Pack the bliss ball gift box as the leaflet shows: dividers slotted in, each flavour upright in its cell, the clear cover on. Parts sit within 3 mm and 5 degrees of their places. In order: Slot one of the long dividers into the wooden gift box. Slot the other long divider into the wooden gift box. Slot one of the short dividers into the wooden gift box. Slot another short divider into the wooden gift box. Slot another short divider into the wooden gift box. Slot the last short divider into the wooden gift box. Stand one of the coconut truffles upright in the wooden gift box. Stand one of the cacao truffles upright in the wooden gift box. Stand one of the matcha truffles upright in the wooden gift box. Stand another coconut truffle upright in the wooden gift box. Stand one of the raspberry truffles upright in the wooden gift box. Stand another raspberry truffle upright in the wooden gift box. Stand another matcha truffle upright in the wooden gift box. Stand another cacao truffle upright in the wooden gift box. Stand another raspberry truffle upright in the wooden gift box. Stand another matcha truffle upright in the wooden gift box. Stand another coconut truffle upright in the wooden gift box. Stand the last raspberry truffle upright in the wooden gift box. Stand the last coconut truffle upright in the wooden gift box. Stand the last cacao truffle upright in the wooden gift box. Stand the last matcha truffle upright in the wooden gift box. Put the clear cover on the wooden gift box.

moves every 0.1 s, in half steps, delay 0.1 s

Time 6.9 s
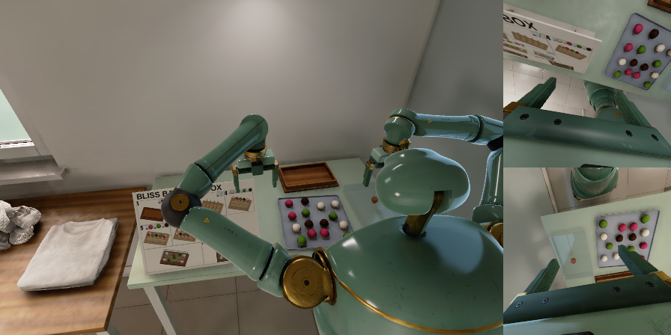C537 R608657425500600500401500484110e679610414 L501653418500600499599500516110e459617363

hold
R500494498 L500494498
R500482498e500488498 L500482498e505476492
R500468496e500474494 L500468496e507454486
R502456494502500500500e499462490 L502456494502500500500e509444487
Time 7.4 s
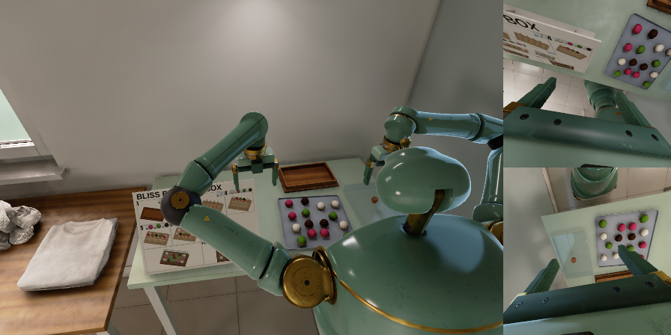C537 R608654425500600500401500484110e679609413 L501650418500600499599500516110e459615362

R500448496e499456488 L502448496e511442489
R500450500e497456490 L500450500e511446491
R500458500e499460490 L500456500e509452493
R500464500e499464492 L500464500e506458494
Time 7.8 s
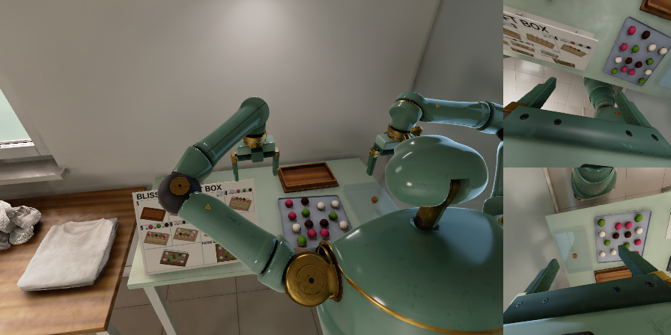C537 R608643424500600501401500484110e678599411 L502639417500600500599500516110e461602359

R500464500e499464492 L500464500e506458494
R500466500e499464492 L500464500e504458494
R500462500e499462492 L500462498e506456494
R500462500e499462492 L500462498e506458494
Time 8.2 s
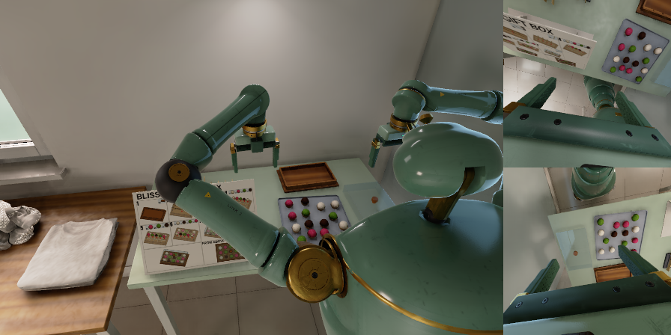C537 R608636425500600501401500484110e678591409 L502631417500600500599500516110e463593358

R500464498e498464494 L500464500e506460496
R500466500e498464494 L500466500e506460496
R500466500e498466494 L500466500e506460496
R500474500e500470498 L500474502500500500500e504464498
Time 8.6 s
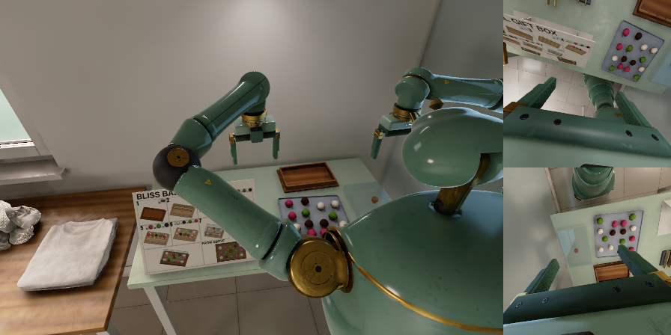C537 R608628425500600501401501484110e677583407 L501623417500600500599500516110e464584357

R500486500e500480500 L500486502e502474500
R500498500498500500500
hold
hold
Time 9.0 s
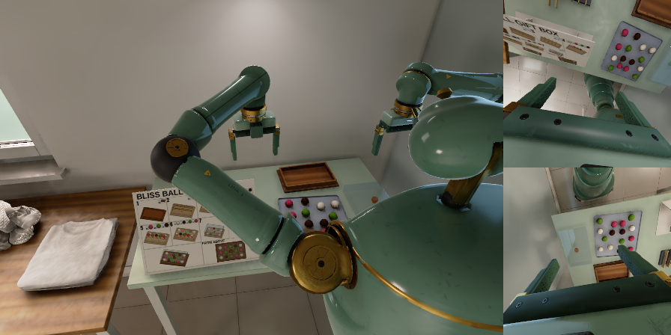C537 R608626425501600500401500484110e677578407 L501621418500600499599500516110e464578357

hold
R502496498
B501501501
B503503504
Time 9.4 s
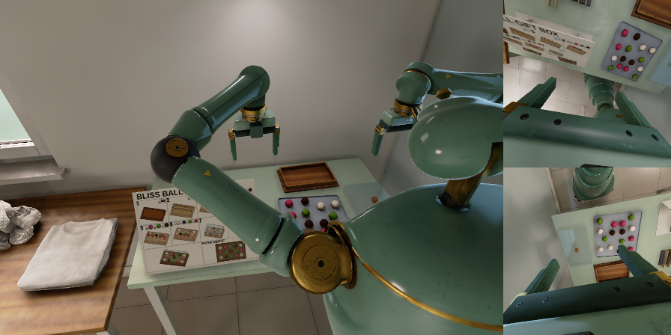C537 R608625425500600500401500484110e677579407 L501621418500600500599500516110e464578357

B505505507
B508507510
B510509514
B513512517
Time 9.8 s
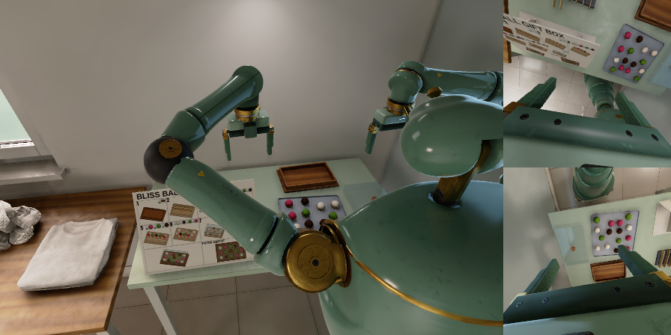C537 R603625428500600500402500481110e673579411 L496621418500600500598500519110e461578356

B515514520
B517516523
B519518526
B521520528
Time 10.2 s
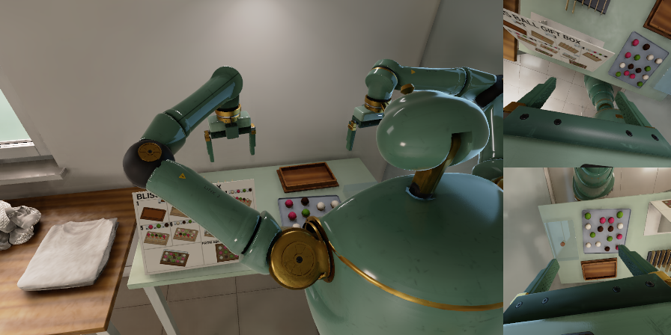C537 R588625434500600500403500475110e661579421 L483621417500600500597500525110e453578353

B522521530
B524523533
B525524534
B526525535
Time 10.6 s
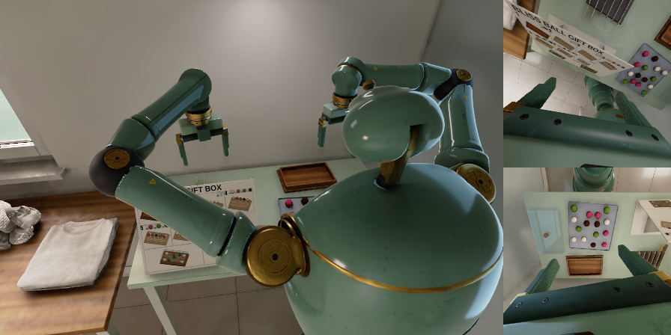C537 R566625442500600500406500466110e640579436 L463621415500600500594500534110e439578349

L501500498 B527526537
B527527537
B528527537
B528527538
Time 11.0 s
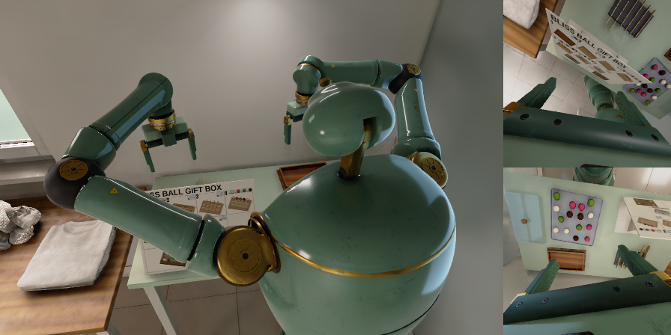C537 R539625448500600500410500455110e614578450 L440621410500600500589500545110e424578341

B527527538
B527526537
B527525536
B526525535
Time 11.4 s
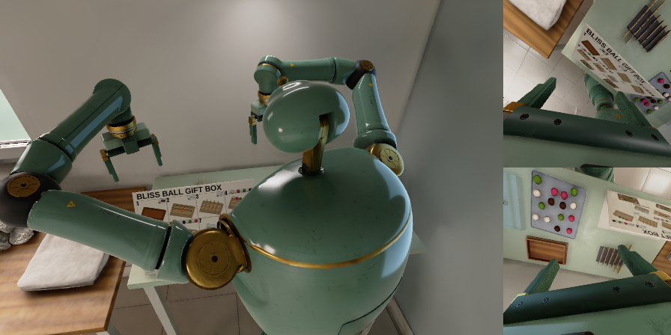C537 R511625451501600500416501445110e585578462 L417621401500600500584500555110e409578332

B525524534
B524523533
B522521530
B520520528
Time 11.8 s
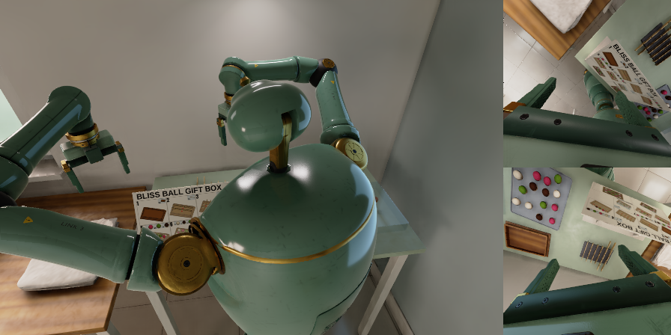C537 R486625452501600500422501437110e558578470 L397621392500600500578500563110e397578322

B519518526
B517516522
B515514519
B513512517
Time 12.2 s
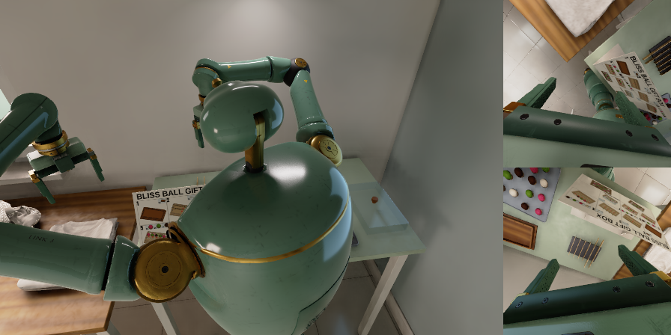C537 R468625450501600500427501431110e537578474 L384621384500600500573500569110e388578314

B510509514
B508507510
B505505507
hold
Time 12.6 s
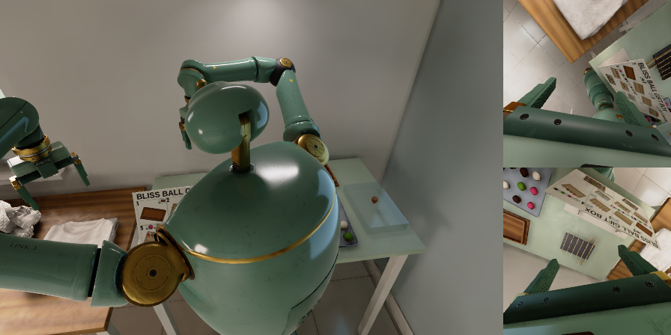C537 R459625449501600500430501429110e526578475 L377621380500600500570500571110e384578309

hold
hold
hold
hold
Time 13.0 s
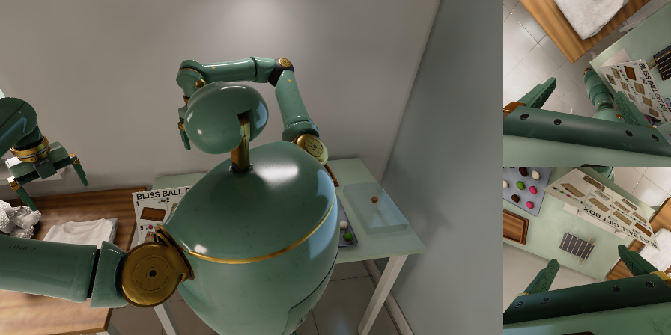C537 R458625449500600500430500428110e524578475 L377621379500600500570500572110e383578308

R498500499
hold
hold
hold
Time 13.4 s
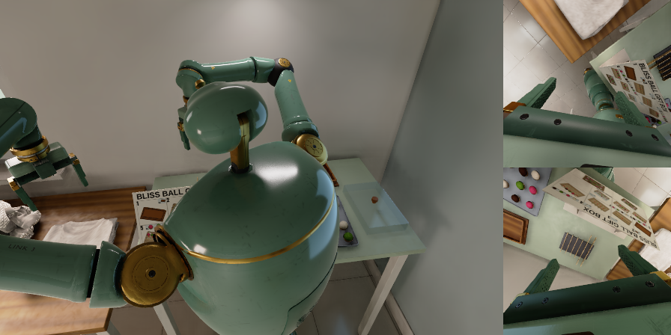C537 R458625448500600500430500428110e524579475 L377621379500600500570500572110e383578308

hold
R495518512500506500460
R489538525500514500460
R485558540500520500460
R480572549500524500460
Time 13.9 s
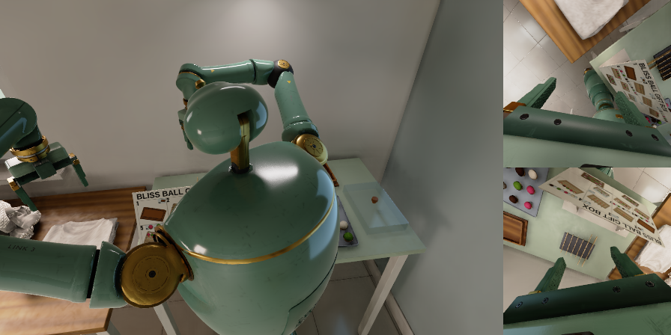C537 R457629451501600500427500432070e524581476 L377621379500600500570500572110e383578308

R478580554502528501462
R476582556502528501500
R478582554502528501500
R478582554502528501500
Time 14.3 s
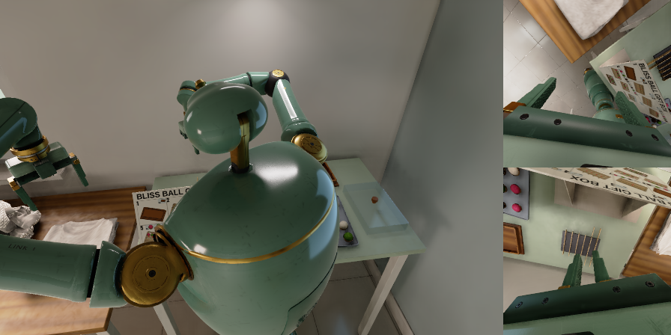C537 R452647463501600500415501448021e522591480 L377621379500600500570500572110e383578308

R476582556502528501500
R476580556500528503500
R480580551500530503500
R481582547502532501500
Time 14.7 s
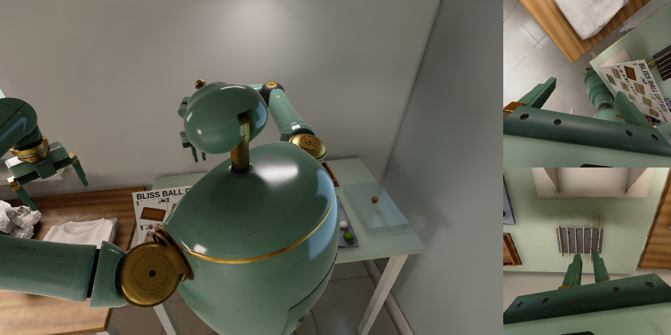C537 R447665475501600500405500467021e518601482 L377621379500600500570500572110e383578308

R483582538502526501500
R487584531502520501500
R489590525502512501500
R492596519
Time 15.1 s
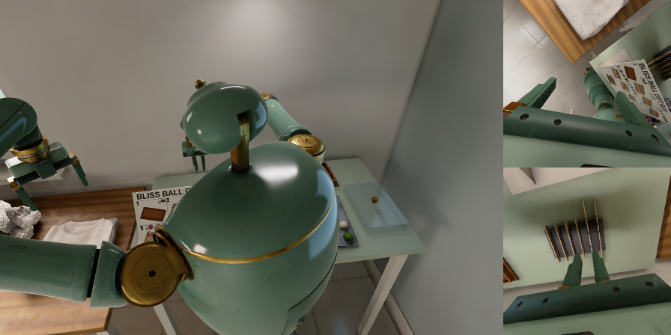C537 R443683484501600500401501487021e513612481 L377621379500600500570500572110e383578308

R494598513
R495592509
R497574503
R498552499
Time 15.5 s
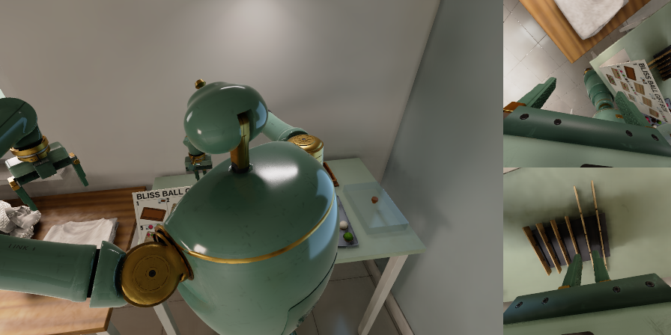C537 R442705487501600500401501489021e509624479 L377621379500600500570500572110e383578308

R500526500
hold
hold
hold
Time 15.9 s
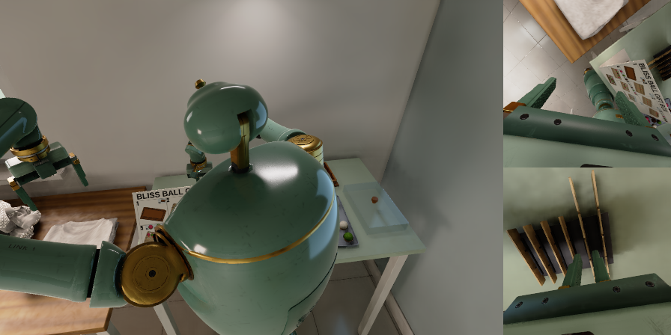C537 R442712487500600500401500488021e508629478 L377621379500600500570500572110e383578308

hold
hold
R498498499
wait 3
R501518498
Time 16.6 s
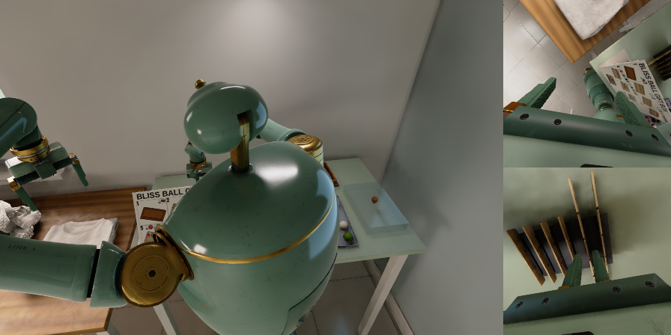C537 R442712487500600500401500488021e508629478 L377621379500600500570500572110e383578308

R501538496500502500500
R501540496
R500528497
R501514498
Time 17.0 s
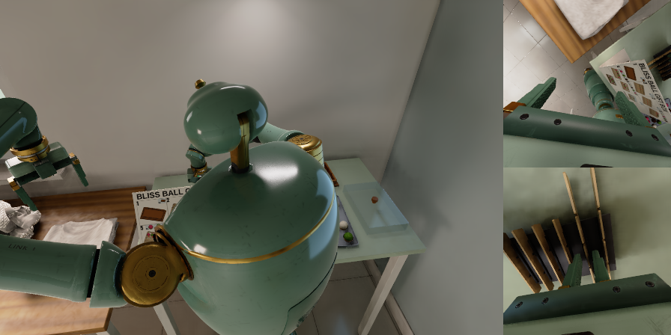C537 R442719486500600500401500489021e506632477 L377621379500600500570500572110e383578308

hold
hold
R500500500500500500480
hold
hold
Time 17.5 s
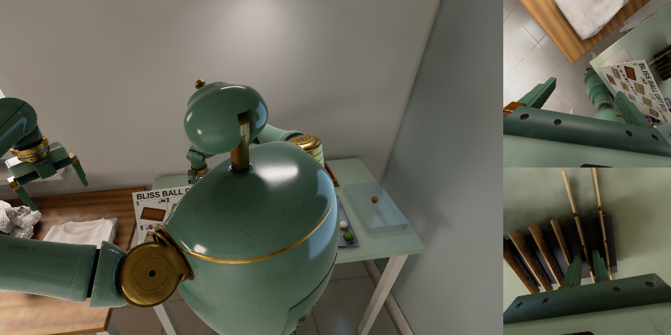C537 R442720486500600500401500489021e506634476 L377621379500600500570500572110e383578308

R501498498
hold
hold
hold
R500482500
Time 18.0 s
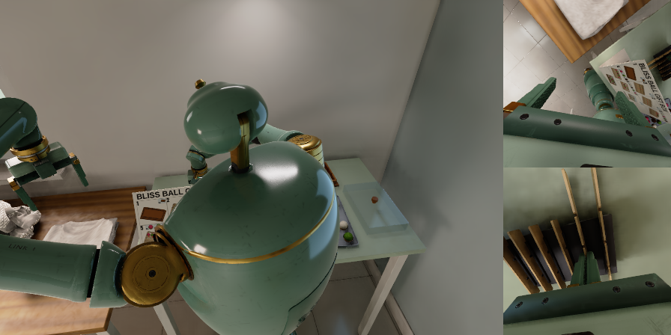C537 R442720486500600500401500489002e506634476 L377621379500600500570500572110e383578308

R502464501
R507450501
R519446503
R539456509500508500500
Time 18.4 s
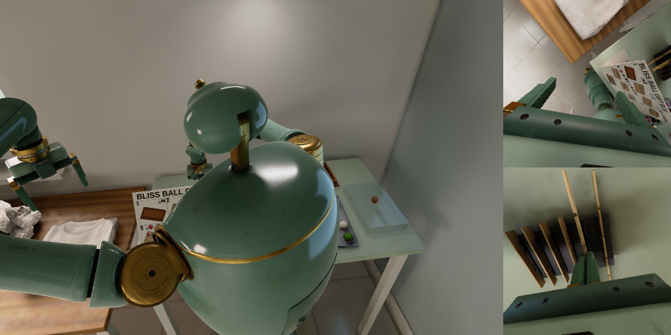C537 R443712487500600500401500489002e508629478 L377621379500600500570500572110e383578308

R560474516500518500500
R570488520498526499500
R576496522498532499500
R586498523498536499500
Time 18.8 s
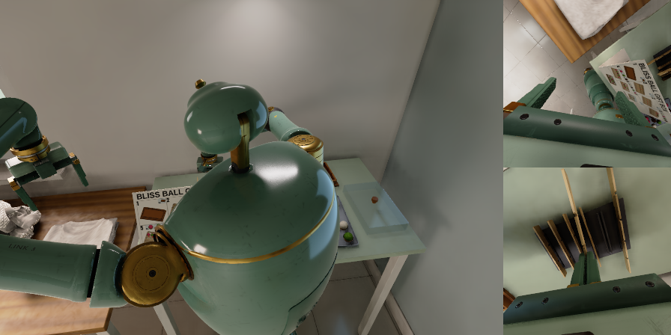C537 R456707490500600500400500505002e520624482 L377621379500600500570500572110e383578308

R596500526498536499500
R602500528500536500500
R602500528500536500500
R600500527498536499500
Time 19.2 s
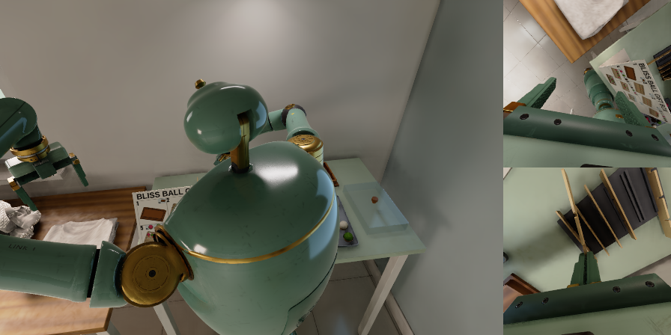C537 R477707496500600500405499532002e540623484 L377621379500600500570500572110e383578308

R600500527498536499500
R600500527500536500500
R602500528500536500500
R602500528500536500500
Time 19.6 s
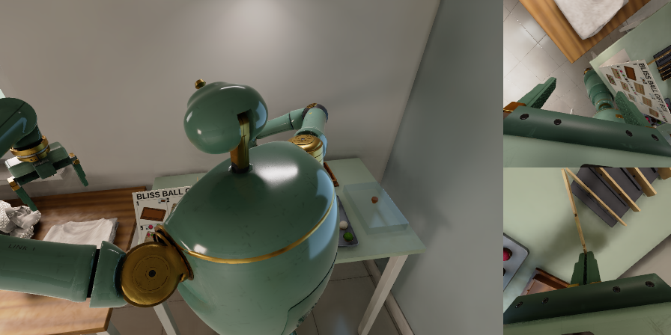C537 R499707503499600500418499557002e559622481 L377621379500600500570500572110e383578308

R600498527500536497500
R600498527500536497500
R599500529500536500500
R599500529500534500500
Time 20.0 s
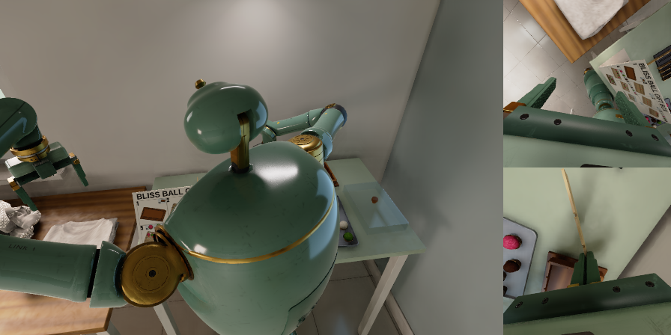C537 R521707509500600500437500577002e574620475 L377621379500600500570500572110e383578308

R602500528501536498500
R602500528500536500500
R597498527500536500500
R581500522501536498500
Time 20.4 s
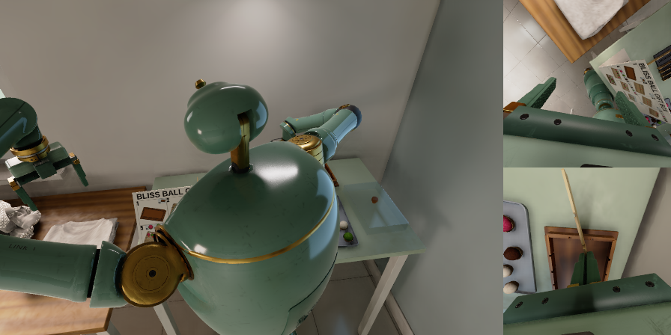C537 R543707515500600500460500592002e584618468 L377621379500600500570500572110e383578308

R564502517501534498500
R560506516500528500500
R561510518500520500500
R552520515
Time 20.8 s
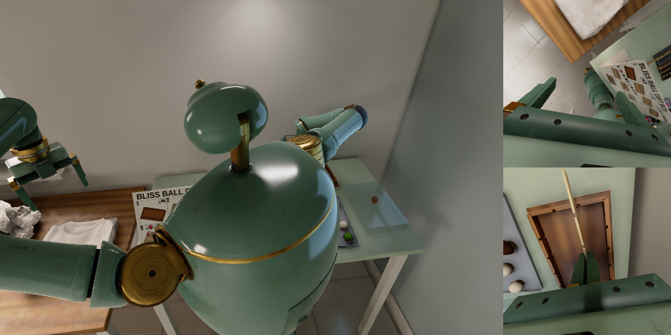C537 R558708519500600500483500599002e588617465 L377621379500600500570500572110e383578308

R535526511501502498500
R517518504
hold
hold
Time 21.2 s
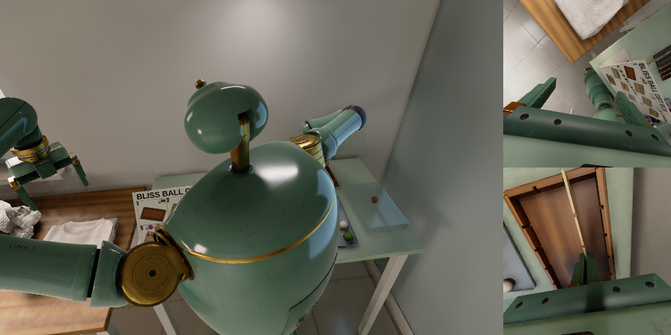C537 R565712521501600500485500599002e588617465 L377621379500600500570500572110e383578308

hold
hold
R500502497
R500506494499502502500
R499508492
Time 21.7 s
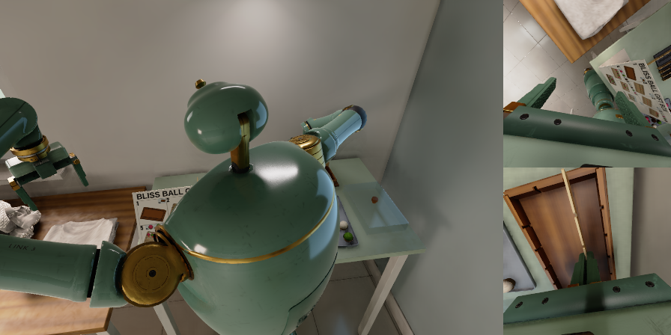C537 R565712521501600500485500599002e588617465 L377621379500600500570500572110e383578308

R498510493
R501510496
R501510498
R500510500502500501500
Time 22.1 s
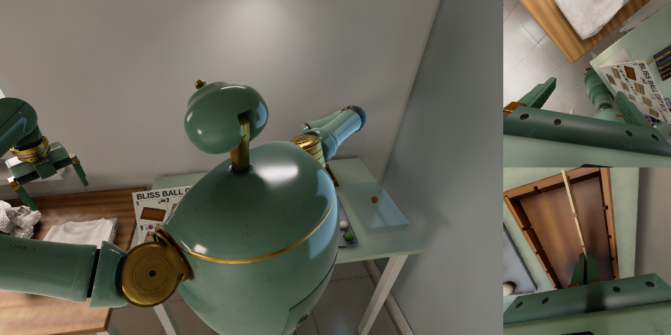C537 R565714520500600500486500599002e587618466 L377621379500600500570500572110e383578308

R498510499
R500510500
R501510498
R501510498
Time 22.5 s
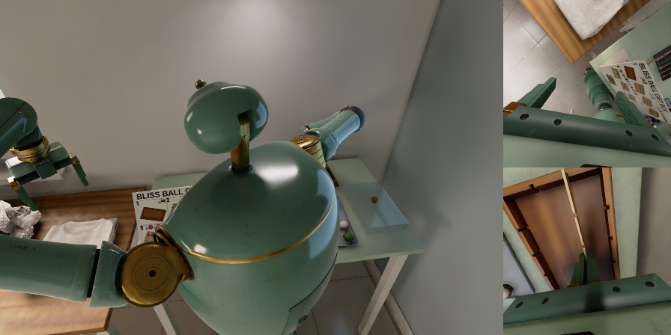C537 R565717520500600500486500599002e587618466 L377621379500600500570500572110e383578308

R500510500
R500510500
R500510500
R500508500
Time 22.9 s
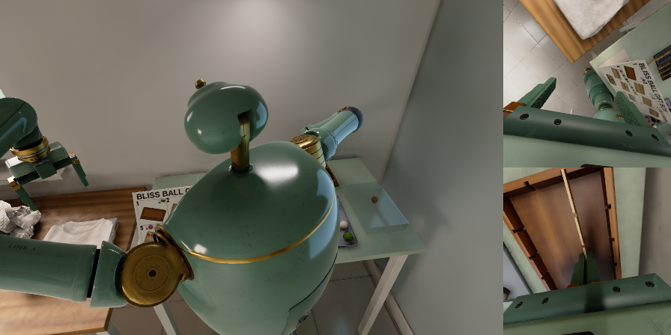C537 R565719520500600500486500599002e585619467 L377621379500600500570500572110e383578308

hold
hold
hold
R500500500
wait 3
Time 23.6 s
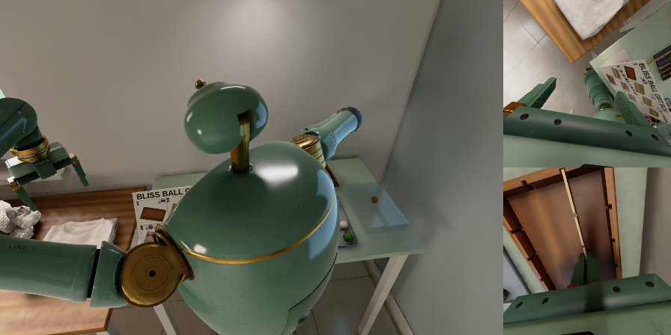C537 R565720520500600500486500599002e585620467 L377621379500600500570500572110e383578308

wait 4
R500500500500500500518
hold
hold
hold
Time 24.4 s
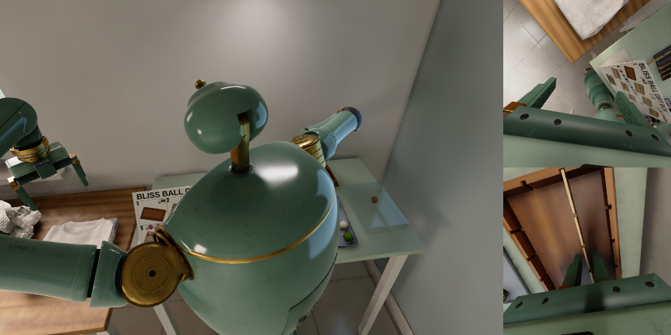C537 R565720520500600500486500599020e585620468 L377621379500600500570500572110e383578308

R501496498
R501484498
R497470497
R485456493
R471450491500498500500
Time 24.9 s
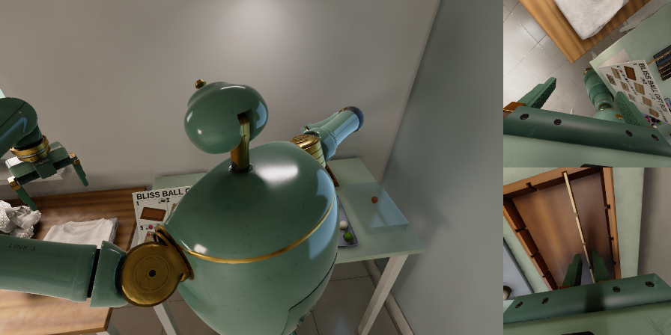C537 R564717520500600500486500599020e587618466 L377621379500600500570500572110e383578308

R453464487498488499500
R438482484497478500500
R425494481497470500500
R414498477500464500500
